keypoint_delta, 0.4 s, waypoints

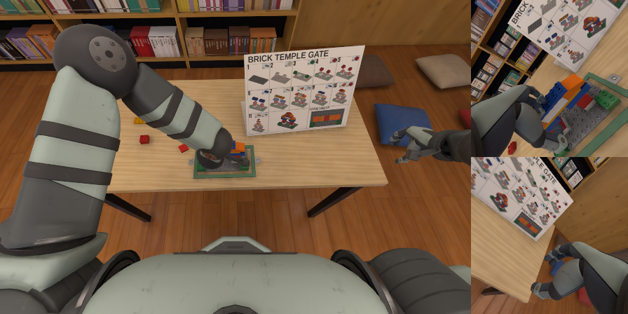R 441 483 276, -1 100 -1, 18 1 98, 44, tips 13 11 104, 20 67 105, 5 68 105, -8 34 55. L -48 594 335, 0 100 4, 3 4 -100, 28, tips 13 -11 91, 14 -66 87, 5 -37 62, -8 -34 55. Base. Head 0 62. Camera 1421, 0 88 47, 100 0 0

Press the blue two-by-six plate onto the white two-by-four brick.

R500501502502500505500500496t500500500i500501500m500500500r500500500 L502491500499498486499502495t500500500i499496509m500500500r500500500 B500500500
